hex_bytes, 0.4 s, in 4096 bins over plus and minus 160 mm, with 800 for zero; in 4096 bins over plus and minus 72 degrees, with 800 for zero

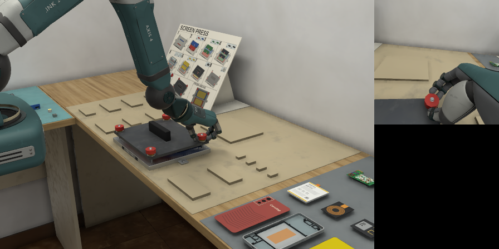R 25 513 1227, -3 86 51, 100 -1 9, 22, tips 8 29 123, 24 66 125, 6 65 124. Base. Camera 568, -1 36 93, 100 3 0

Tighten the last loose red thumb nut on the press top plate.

81D8038088E3585542B7F8037E9801800800800802814802800800800
